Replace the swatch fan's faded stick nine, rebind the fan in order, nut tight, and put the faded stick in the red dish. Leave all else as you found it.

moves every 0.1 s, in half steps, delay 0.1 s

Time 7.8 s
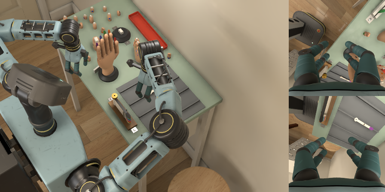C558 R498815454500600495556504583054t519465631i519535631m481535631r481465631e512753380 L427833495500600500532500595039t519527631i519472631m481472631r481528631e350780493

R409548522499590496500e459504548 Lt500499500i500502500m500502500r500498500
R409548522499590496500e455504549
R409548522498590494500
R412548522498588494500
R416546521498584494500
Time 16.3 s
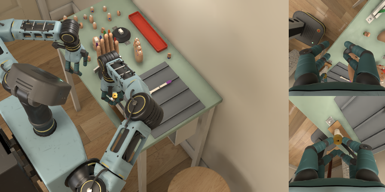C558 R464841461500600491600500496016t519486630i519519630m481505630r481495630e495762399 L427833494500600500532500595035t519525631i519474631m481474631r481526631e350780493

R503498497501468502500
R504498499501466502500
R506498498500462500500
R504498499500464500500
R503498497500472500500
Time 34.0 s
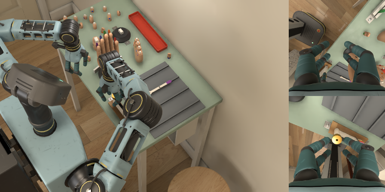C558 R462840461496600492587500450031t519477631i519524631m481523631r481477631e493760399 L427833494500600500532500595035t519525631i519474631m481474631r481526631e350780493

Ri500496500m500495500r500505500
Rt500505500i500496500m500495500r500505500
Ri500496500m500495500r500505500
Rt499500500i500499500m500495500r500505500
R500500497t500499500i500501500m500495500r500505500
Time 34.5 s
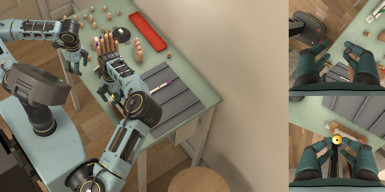C558 R462840461496600492587500450020t519483631i519519631m481515631r481484631e493760399 L427833494500600500532500595035t519525631i519474631m481474631r481526631e350780493

Rm500495500r500505500
Rm500495500r500505500
Rm500495500r500505500
Rm500495500r500505500
Rm500495500r500505500
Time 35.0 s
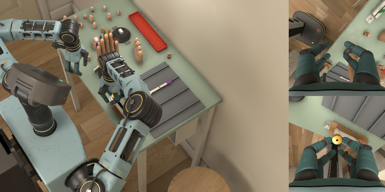C558 R462841461496600492587500450023t519482631i519520631m481508631r481491631e493760399 L427833494500600500532500595035t519525631i519474631m481474631r481526631e350780493

Rt500509497i500487496m500488494r500512494
Rt500518493i500474489m500477486r500523486
Rt500524488i500465481m500469477r500531477
Rt500522489r500530478
R500498497500486500500
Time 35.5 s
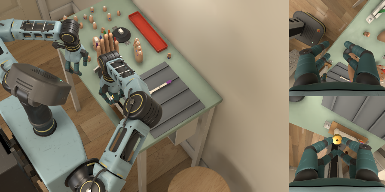C558 R462841461496600492587500450017t519485630i519518631m481505630r481495630e493760399 L427833494500600500532500595035t519525631i519474631m481474631r481526631e350780493

R503500495500464500500
R509500492500428500500
R516500491500392500500e507512499
R522498495501364502500e509510498
R523498499501350502500
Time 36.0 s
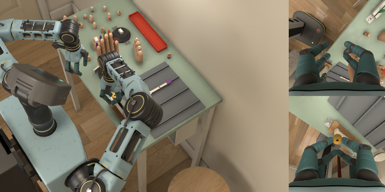C558 R464841461499600491598500480017t519485630i519518631m481505630r481495630e494761399 L427833494500600500532500595035t519525631i519474631m481474631r481526631e350780493

R522498505500346500500
R521500509500344500500e507516499
R516498513500344500500e506514500
R511498517500342500500e506514500
R508498519500342500500e506516500
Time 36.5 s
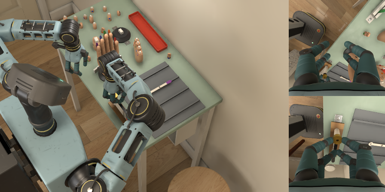C558 R468841462507600494565500576017t519485630i519518631m481505630r481495630e496764399 L427833494500600500532500595035t519525631i519474631m481474631r481526631e350780493

R504500520500342500500e506516500
R500498521500344500500e506518500
R494498521500344500500e504518502
R489498517500344500500e504518502
R484498516500342500500e504520502
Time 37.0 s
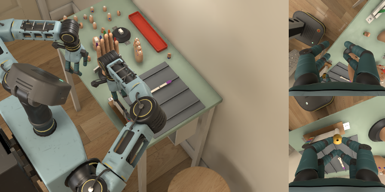C558 R469841468507600504453500588017t519485630i519518631m481505630r481495630e498768399 L427833494500600500532500595035t519525631i519474631m481474631r481526631e350780493

R481498511500342500500e504520502
R477498507500342500500e504522502
R476498502500344500500e504520499
R476500497500344500500e504520499
R477500491500344500500e503520500
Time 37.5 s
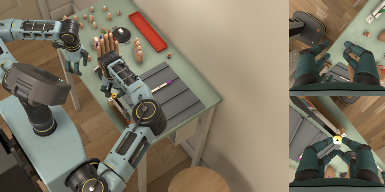C558 R465841470501600508400500509017t519485630i519518631m481505630r481495630e499771398 L427833494500600500532500595035t519525631i519474631m481474631r481526631e350780493

R478498487500342500500e503522500
R480498483501342502500e503520500
R485498479501342502500t499520491e503520500
R489498478501358502500e501514502
R495500481500384500500e498510501
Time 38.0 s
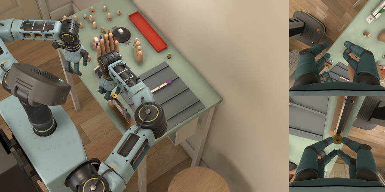C558 R460841467492600504456500410017t519485630i519518631m481505630r481495630e500775398 L427833494500600500532500595035t519525631i519474631m481474631r481526631e350780493

R498500486500420500500t500511496i500481492m500484491r500516491
R499500490500454500500t501500500i500501500m500501500r500501500
Rt501498500i500502500m500502500r500498500
Rt500496500i500504500m500504500r500496500
Rt500491500i500508500m500513500r500486500
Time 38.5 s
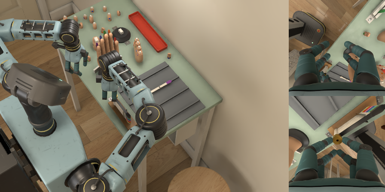C558 R460841465491600500500500400020t519483630i519520631m481507631r481494631e500776398 L427833494500600500532500595035t519525631i519474631m481474631r481526631e350780493

Rt500490500i500508500m500515500r500485500
Rt500495500i500503500
Rt500501501i500498500m500507500r500493500
R500496503502526499500
R501492510502574499500
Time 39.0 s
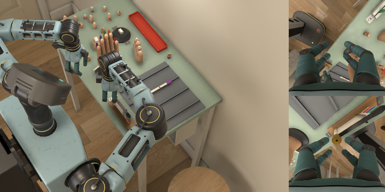C558 R460841465491600500500500400034t519475631i519525631m481522631r481478631e500776398 L427833494500600500532500595035t519525631i519474631m481474631r481526631e350780493

R503490516500618500500e496484501
R507492518500646500500e494482502
R513494515500654500500e494480502
R519496513500658500500e496484501
R522498508500658500500e494482502
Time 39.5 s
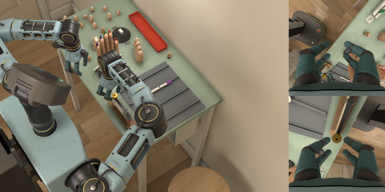C558 R461840469494600505433500426031t519477631i519524631m481523631r481477631e500773398 L427833494500600500532500595035t519525631i519474631m481474631r481526631e350780493

R524498503502658499500e493482504
R524500498502658499500e493478501
R523498493502658499500e493480501
R521498488503660500500e493478501
R519498482500660500500e491482502
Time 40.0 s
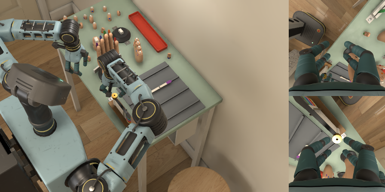C558 R466840470504600508407500537031t519477631i519524631m481523631r481477631e499768398 L427833494500600500532500595035t519525631i519474631m481474631r481526631e350780493

R516498479500658500500e490482503
R511500475500658500500e490484503
R505498475502658499500e490486503
R501500473502658499500e491486502
R497498474502658499500e491488502
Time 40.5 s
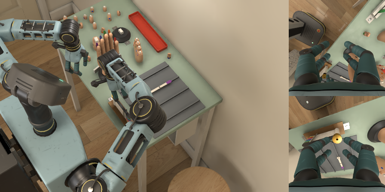C558 R469840465509600501491500600031t519477631i519524631m481523631r481477631e497765399 L427833494500600500532500595035t519525631i519474631m481474631r481526631e350780493

R492498475500658500500e491488502
R486498478500658500500e490486501
R482498481500658500500e490490503
R479498484500658500500e490488503
R475500489500658500500e488486502
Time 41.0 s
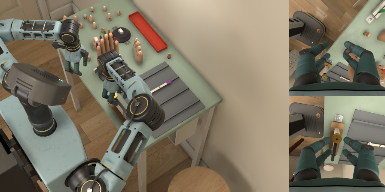C558 R467839461505600492585500553031t519477631i519524631m481523631r481477631e495762399 L427833494500600500532500595035t519525631i519474631m481474631r481526631e350780493

R475502495502658499500e488486502
R477506501502658499500e487488503
R483506504500632500500e490492503
R490504503500586500500
hold
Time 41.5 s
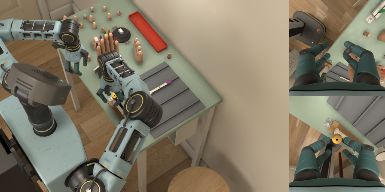C558 R462840461496600492588500453031t519477631i519524631m481523631r481477631e493759399 L427833494500600500532500595035t519525631i519474631m481474631r481526631e350780493

hold
hold
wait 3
Rt500506500i500495500m500495500r500504500
hold
Rt500506500r500504500
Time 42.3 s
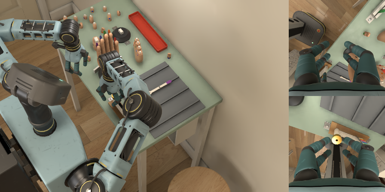C558 R462841461495600492583500444026t519480631i519522631m481521631r481478631e493759399 L427833494500600500532500595035t519525631i519474631m481474631r481526631e350780493

Rt500506500i500495500m500495500r500504500
Rt500501500i500500501r500504500
Ri500500499m500496500r500504500
Ri500500499m500496500r500504500
Rm500496500r500504500
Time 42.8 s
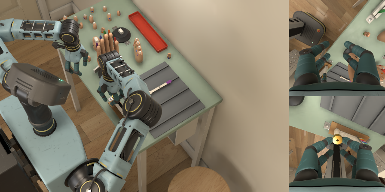C558 R462841461495600492583500444022t519483632i519521631m481515631r481484631e493759399 L427833494500600500532500595035t519525631i519474631m481474631r481526631e350780493

Rm500496500r500504500
Rm500496500r500504500
Rm500496500r500504500
Rm500496500r500504500
Rm500495500r500499500
